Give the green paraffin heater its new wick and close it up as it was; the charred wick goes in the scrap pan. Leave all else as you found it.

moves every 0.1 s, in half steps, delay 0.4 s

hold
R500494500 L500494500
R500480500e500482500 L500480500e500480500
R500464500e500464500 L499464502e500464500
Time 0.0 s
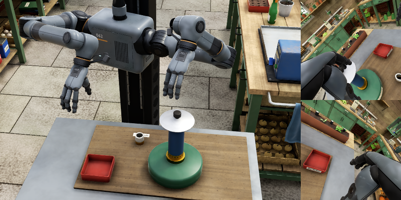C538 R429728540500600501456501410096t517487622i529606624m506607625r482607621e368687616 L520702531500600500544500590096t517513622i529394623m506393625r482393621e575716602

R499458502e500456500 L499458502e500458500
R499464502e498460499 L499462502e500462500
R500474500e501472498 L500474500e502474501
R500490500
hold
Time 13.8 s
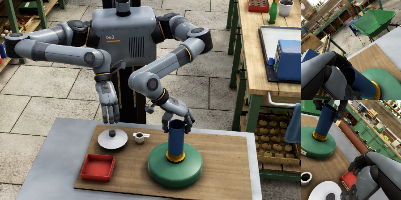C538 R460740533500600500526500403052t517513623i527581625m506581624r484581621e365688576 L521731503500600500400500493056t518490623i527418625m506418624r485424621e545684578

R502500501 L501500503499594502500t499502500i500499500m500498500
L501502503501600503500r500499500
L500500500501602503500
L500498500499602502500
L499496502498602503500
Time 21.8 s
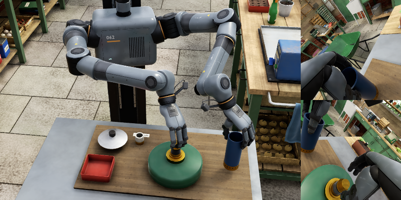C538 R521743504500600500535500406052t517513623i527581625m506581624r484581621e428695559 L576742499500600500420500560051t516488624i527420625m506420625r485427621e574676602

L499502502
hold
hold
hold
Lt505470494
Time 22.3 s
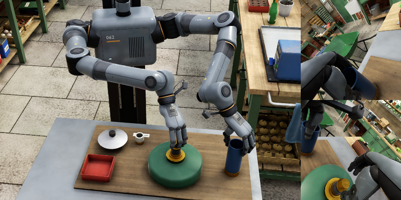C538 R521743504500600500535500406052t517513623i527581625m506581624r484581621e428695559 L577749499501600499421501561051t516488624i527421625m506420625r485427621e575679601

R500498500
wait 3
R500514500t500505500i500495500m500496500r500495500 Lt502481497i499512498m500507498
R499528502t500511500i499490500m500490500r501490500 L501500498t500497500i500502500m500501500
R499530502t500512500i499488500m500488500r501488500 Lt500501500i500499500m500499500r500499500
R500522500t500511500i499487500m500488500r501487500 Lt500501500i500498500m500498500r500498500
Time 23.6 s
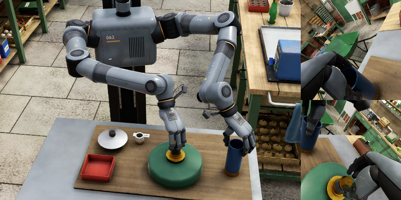C538 R521748504500600500535500406028t517524623i525569625m506569625r486568621e428697559 L577749498501600499420501561055t518491624i527419625m506419625r485426621e575679601

Rt502513496i499489498m500497498 Li500497500
Ri499491498
Rt502513497i499490497m500496499 Lt500499500
R497500501
hold
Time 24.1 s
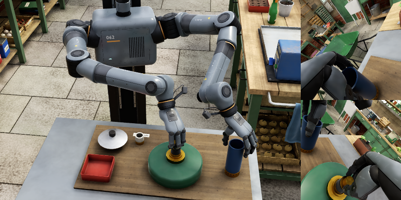C538 R521749504500600500535500406019t516527624i525562625m506563625r487557621e428697559 L577749498501600499420501561073t517498624i528409625m506409625r484412621e575679601

hold
R499478502t502516495i499489496 L499498502t500498500i500502500m500502500r500502500
R497456501t502518495i499488496m500495498 L499494502i500501500m500500499r500503500
R491448499t502519495i499487496 L499472502t500492500i500504500m500502499
R479456496500502500500 L497450501t500499500i500499500m500500499
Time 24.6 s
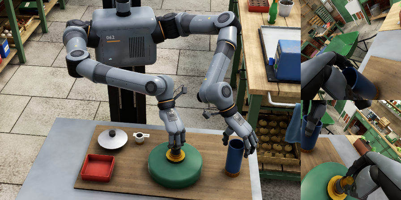C538 R521749504500600500535500406018t516527623i525562625m506562625r487555621e428697559 L577749498501600499420501561073t517498624i528409625m506409625r483409621e575679601

R452468486500504500500 L486444500500506500500t500493500i500504500m500503500
R428476476501506498500 L468450501500514500500t500502500i500501500m500501501
R409482469501506498500 L433466505500528500500
R402484467500506500500 L403482508503542499500t500503500e499484509
R401486469500508500500 L390500509503548499500e495486504
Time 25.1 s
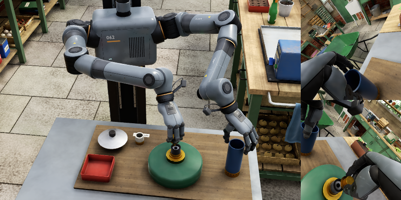C538 R519741504500600500535500406018t516528623i525562625m506562625r487555621e426693559 L577746499500600499420501561066t517493624i527411625m506410624r484411621e575677602

R403488470500508500500 L388510510502548501500e496494500
R402490467502506501500 L388518510501548503500e495500492
R402490467501506503500 L390522509499548502500e493502489
R402492467502508501500 L392528510500548500500e491504485
R401490469500508500500t504518495 L398530509502544501500e486508477
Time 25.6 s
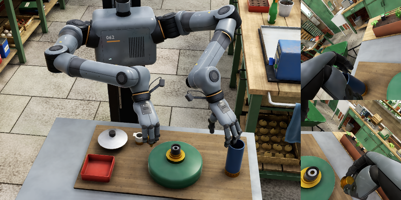C538 R496735496501600500529499404018t516528623i525562625m506562625r487555621e407691558 L558737500501600500441501581066t517494624i527413625m506411625r484411621e575673605

R402490467500508500500 L419530506501534503500e488510478
R402492467500506500500 L445530505501524503500
R404492468500506500500 L473520505499512502500
R409492472499508502500 L492506502
R427492478
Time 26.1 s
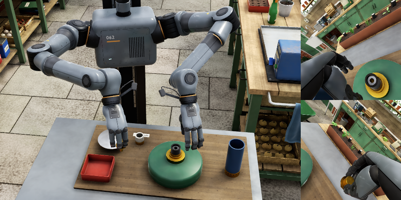C538 R469732487500600500522500403018t516528623i525562625m506562625r487555621e389691562 L529743502501600500481500598066t517494624i527413625m506411625r484411621e572674601

R447496483500504500500
R473498490
hold
hold
hold
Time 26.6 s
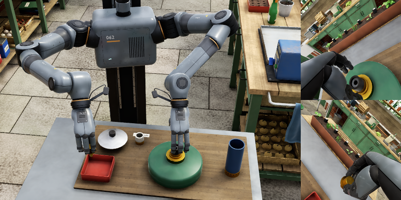C538 R445730480500600500517500401018t516528624i525562625m506562625r487555621e378692567 L521747503500600500492500600066t517494624i527413625m506411625r484411621e571676599

hold
hold
L501514498t500495500i500505500m500506500r500505500
L503528495t500490500i499510500m500511500r501510500
L503532495t500489500i499511500m500512500r501511500
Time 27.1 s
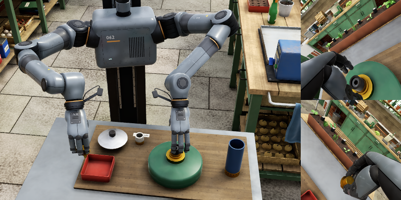C538 R442730478500600500516500401018t517528624i525562625m506562625r487555621e377692567 L521747503500600500492500600066t517494624i527413625m506411625r484411621e571676599

L501524498t500490500i499511500m500512500r501512500
L499512502t500490500i499512500m500513500r501512500
Lt500491500i499513500m500513500r501513500
R499498502 Lt500490500i499506500m500506500r501506500
L500500500t500499499i500503499m500501499r501507499
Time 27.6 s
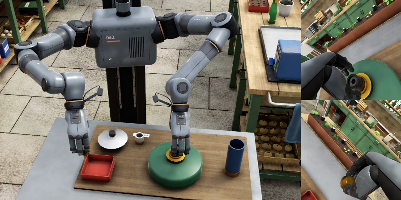C538 R442730478500600500516500401018t517528624i525562625m506562625r487555621e377692567 L522752502500600500492500600046t517485624i526423625m506422625r485422621e571678598

Lt501492498i500505498m500502498
Lt502486496i499509497m500505497
L500496500t502484496i499510497r500501500
L500476500t502483496i499511497m500506498r500501500
L500456500r500502500
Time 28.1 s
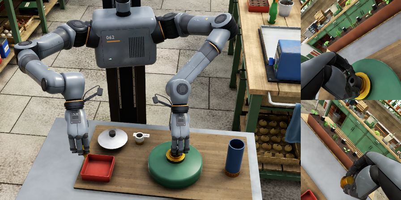C538 R442730478500600500516500401018t517528624i525562625m506562625r487555621e377692567 L522753502500600500492500600032t516480624i525431625m506432625r486436621e571679597

L497448501t501484497e496474510
L490452501
L466472498501504498500
L438496497
L418512496500506500500
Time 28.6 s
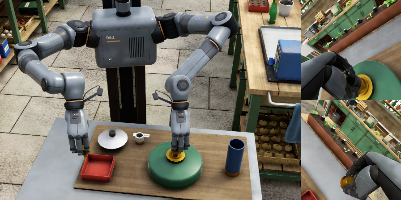C538 R442730478500600500516500401018t517528624i525562625m506562625r487555621e377692567 L521748502500600500492500600030t517478623i525432625m506432624r486439621e571677598

L404520494500508500500e454504457
L401522497500508500500e446504454
L401524497500506500500e443508455
L401526497499506502500e440514456
L402526495499508502500t503484497e438518459
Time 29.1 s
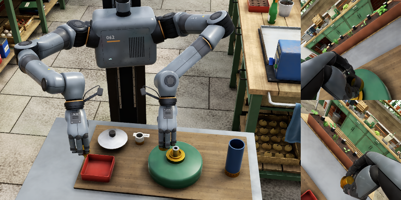C538 R442730478500600500516500401018t517528624i525562625m506562625r487555621e377692567 L507744501500600500496500600030t516478623i525432625m506432625r486440621e566674594

L402528495500508500500e435522461
L401528497500508500500e431524464
L401528497499508502500e428522469
L401526497499508502500
L403526496498506499500
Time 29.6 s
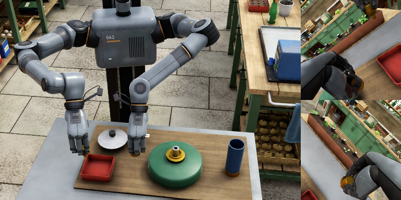C538 R442730478500600500516500401018t517528624i525562625m506562625r487555621e377692567 L483750500500600500502500600030t516478623i525432625m506432625r486440621e550677582

L411526496498506499500
L427522497499506502500
L447516498499504502500
L472508499e475508499
Le490496501
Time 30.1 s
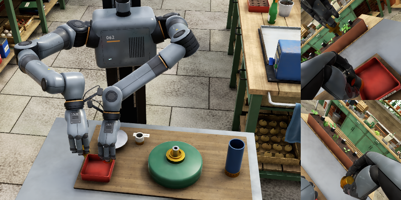C538 R442730478500600500516500401018t517528624i525562625m506562625r487555621e377692567 L454759499501600500509500600030t517478624i525432625m506432624r486440621e530684574

hold
hold
L500514500
L500530500
L500540500
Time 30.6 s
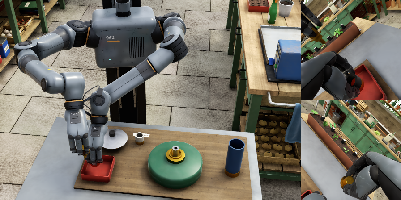C538 R442730478500600500516500401018t517528624i525562625m506562625r487555621e377692567 L444762498500600500512500599030t517478624i525432625m506432624r486440621e519688572

L502540501
L502532501
L500520500
L500510500
hold
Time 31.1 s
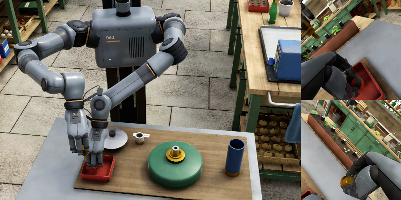C538 R442730478500600500516500401018t517528624i525562625m506562625r487555621e377692567 L444768498500600500511500599030t517478624i525432625m506432624r486440621e519691572

hold
Lt501492499i500505499m500503500
L500500500t500500501i500501500m500501500
Lt500501500i500499500m500499500r500499500
Lt500501500i500498500m500498500r500498500
Lt500501499i500497500m500497500r500497500
L502496501t500502500i500497500m500497500r500496500
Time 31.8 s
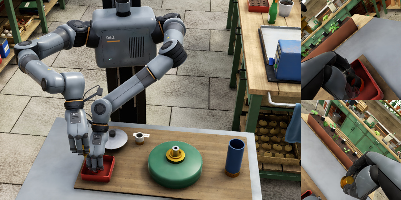C538 R442730478500600500516500401018t517528624i525562625m506562625r487555621e377692567 L444772498500600500512500599030t517478624i525432625m506432625r486440621e518695572

L502476501t500507500i501492500m500491500r499487500
L504454505t500511500i501487500m500487500r498481501e510466504
L521450523t500508500
L543458544500498500500r499489500
L562470560502496501500i500498500
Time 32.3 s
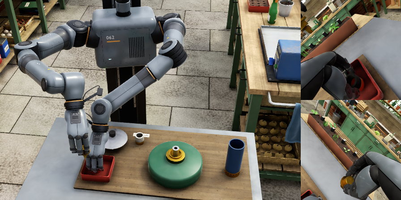C538 R442730478500600500516500401018t517528624i525562625m506562625r487555621e377692567 L444772498500600500512500599036t516481624i526429625m506429625r486437621e519695572

L572482569502496501500e584458524
L577494577
L578498579501496498500
L576504578
L577508577503496499500
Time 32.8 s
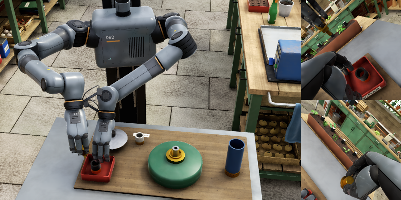C538 R441730478500600500516500401018t517528624i525562625m506562625r487555621e377692567 L452761506500600499510501599058t516491624i527416625m506416625r484417621e530684574

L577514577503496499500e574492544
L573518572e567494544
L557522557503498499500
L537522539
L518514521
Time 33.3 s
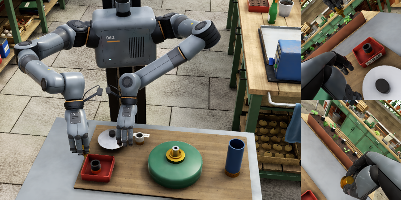C538 R442730478500600500516500401018t517528624i525562625m506562625r487555621e377692567 L472761526500600499507501600059t516491624i527416625m506416625r484416621e553679583

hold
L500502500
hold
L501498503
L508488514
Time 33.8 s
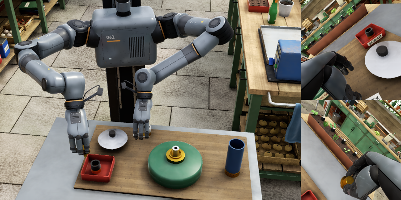C538 R442730478500600500516500401018t517528624i525562625m506562625r487555621e377692567 L486766539500600500505500600059t516491624i527416625m506416625r484416621e565680591

L516478527
L527484548
L530498561e519466538
L522512552e468410520
L515516528e427384507
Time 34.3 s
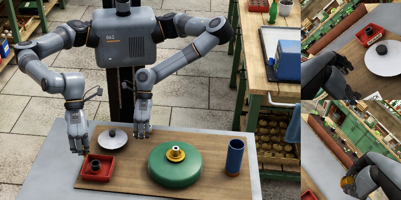C538 R442730478500600500516500401018t517528624i525562625m506562625r487555621e377692567 L486765540500600501505499600059t516491624i527416625m506416625r484416621e566679592

L515516514501498498500e421402502
L512512507e452448501
Le481482500
hold
hold
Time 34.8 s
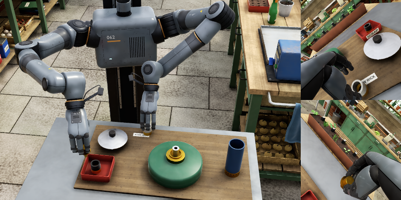C538 R442730478500600500516500401018t517528624i525562625m506562625r487555621e377692567 L492765552500600500506500600059t516491624i527416625m506416625r484416621e563663598

L496514502t501498500i500502500m500503500r500502500e507522488
L493528503t501492500i499507500m500508500r501508500e517542477
L497530501t500488500i499511500m500512500r501512500e515544479
L500524500t500489500i499512500m500513500r501512500e512534484
L499514502t500490500i499512500m500513500r501512500
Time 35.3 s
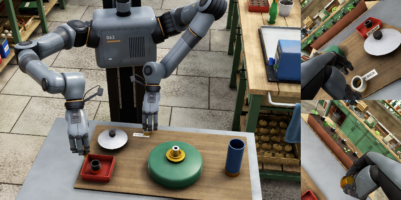C538 R442730478500600500516500401018t517528624i525562625m506562625r487555621e377692567 L494767553500600500505500600059t516491624i527416625m506416625r484416621e557657599

Lt500490500m500506500r501507500
Lt500502499i500503499m500500499r500505500
Lt501494498i500503498m500502498r500505500
Lt501488497i500506498m500505498
hold
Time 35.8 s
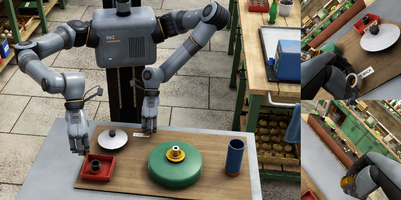C538 R442730478500600500516500401018t517528624i525562625m506562625r487555621e377692567 L493773553500600500505500600033t517479624i526429625m506430625r485430621e560665594

L501496498t501489498
L503482495e515500514
L507466485e529502525
L520452465499498502500e542506535
L531444444500496500500e545512538
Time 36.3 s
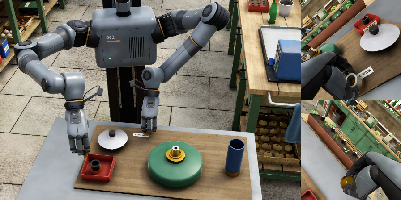C538 R442730478500600500516500401018t517528624i525562625m506562625r487555621e377692567 L493773553500600500505500600031t516479623i526431624m506431625r486437621e560665594

L539442430500494500500e530498535
L542444425498494499500e511482528
L543444421498494499500e506486520
L543446421498494499500t502489498i499507499e509498513
L545448420498494499500t502490499i500506499e501496506
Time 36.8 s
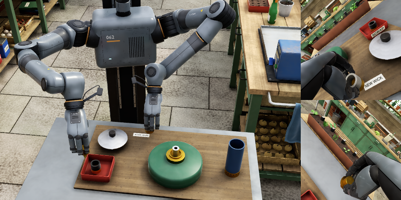C538 R442730478500600500516500401018t517528624i525562625m506562625r487555621e377692567 L497764546500600500503500600031t516478623i526431624m506431625r486438621e568666601

L546452418e492490497
L545454417500494500500t501490498e486488492
L544460419500494500500t501488497i499507498e483492485
L542472425498494499500t501486497i499508498m500506498e481498481
L537488433498494499500t501488498i499507499m500505499
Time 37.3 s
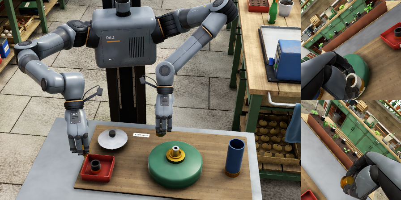C538 R442730478500600500516500401018t517528624i525562625m506562625r487555621e377692567 L509749525500600500498500600031t517479623i526431625m506431625r486438621e570664606

L525508457t501487497i499508498m500506498
L512520481t501490499i500506499m500505499
L505516496t501490498
hold
hold
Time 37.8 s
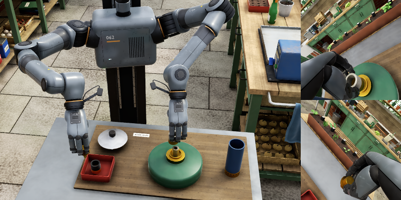C538 R442730478500600500516500401018t517528624i525562625m506562625r487555621e377692567 L520740505500600501493499600031t517478623i526431625m506431625r486438621e565663601

Lm500505498
hold
L497502501498500499500
L496502500499500497500
L497506501
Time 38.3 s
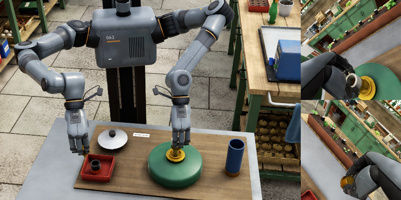C538 R442730478500600500516500401018t517528624i525562625m506562625r487555621e377692567 L522743502500600500492500600031t517479623i526431625m506431625r486438621e565665599

L500508500
L500510500
L500510500
L500510500
L501510503
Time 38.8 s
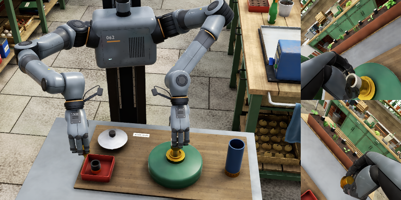C538 R442730478500600500516500401018t517528624i525562625m506562625r487555621e377692567 L521744502502600500492500600031t516479623i526431625m506431625r486438621e565665599

L501510503
L500510500
L500510500
L500508500
L499508502
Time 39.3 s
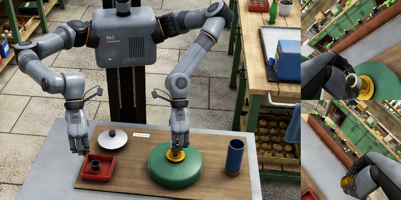C538 R442730478500600500516500401018t517528624i525562625m506562625r487555621e377692567 L521747502502600500492500600031t516479623i526431625m506431625r486438621e565666598

L500510500
L500510500
L502510501
L499510502e497498498
L499510502
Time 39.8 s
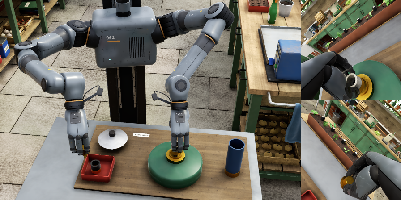C538 R442730478500600500516500401018t517528624i525562625m506562625r487555621e377692567 L521749502502600500492500600031t516479623i526431625m506431625r486438621e565667597

L500508500
L500508500
L500506500
hold
Lt502489498
